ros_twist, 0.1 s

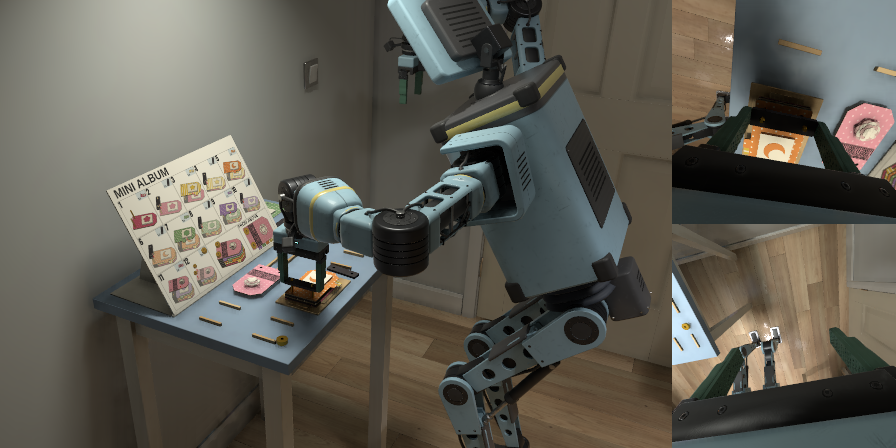R 439 -305 286, 0 0 -100, 0 -100 0, 110. L 389 447 59, 0 0 -100, 100 0 0, 79. Base. Camera -253 1552 813, 41 -80 -44, -89 -45 0

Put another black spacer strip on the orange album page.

right_twist: {linear: {x: 0.000, y: 0.000, z: 0.000}, angular: {x: 0.00, y: 0.00, z: 0.00}}
right_gripper: {position: 0.110}
left_twist: {linear: {x: 0.002, y: 0.000, z: -0.043}, angular: {x: 0.00, y: 0.00, z: 0.00}}
left_gripper: {position: 0.069}
cmd_vel: {linear: {x: 0.000, y: 0.000}, angular: {z: 0.00}}
